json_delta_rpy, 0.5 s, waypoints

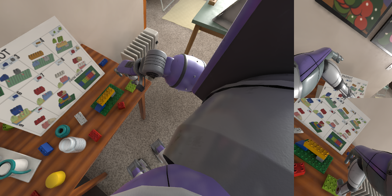R 415 -157 80, 16 3 -99, 92 35 16, 33, tips 15 13 112, 15 80 113, 6 43 74, -10 40 66. L 418 336 455, 41 -83 -39, -90 -43 -4, 96, tips 15 12 123, 24 -105 124, 6 -106 125, -10 -40 66. Base. Head -40 66. Camera 121 -38 538, 31 -26 -91, -64 -77 0

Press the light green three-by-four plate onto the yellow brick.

{"right": {"position": {"x": -1.7, "y": -17.7, "z": -36.0}, "rotation": {"roll": -1.3, "pitch": 9.0, "yaw": 0.5}, "grip": 0.36, "thumb": {"thumb_x": 0.1, "thumb_y": -1.1, "thumb_z": -1.7}, "index": {"index_x": 0.1, "index_y": 0.3, "index_z": -1.8}, "middle": {"middle_x": 0.6, "middle_y": -0.7, "middle_z": 0.3}, "ring": {"ring_x": 0.0, "ring_y": 0.0, "ring_z": 0.1}}, "left": {"position": {"x": 0.2, "y": 0.3, "z": 0.0}, "rotation": {"roll": 0.0, "pitch": 0.1, "yaw": 0.0}, "thumb": {"thumb_x": 0.0, "thumb_y": -0.3, "thumb_z": 0.1}, "index": {"index_x": -0.4, "index_y": -0.2, "index_z": -0.1}, "middle": {"middle_x": -0.4, "middle_y": 0.0, "middle_z": 0.0}, "ring": {"ring_x": 0.0, "ring_y": 0.0, "ring_z": -0.1}}, "base": {"forward": 0.2, "left": -0.1, "turn_left": 0.0}}
